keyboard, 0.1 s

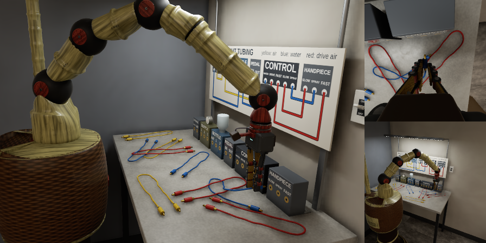R 239 422 833, 0 100 1, 24 0 -97, 13. Base. Camera 516, 0 26 97, 100 -2 0

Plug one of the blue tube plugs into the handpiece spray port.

> d6 f8 w2 q1 x12
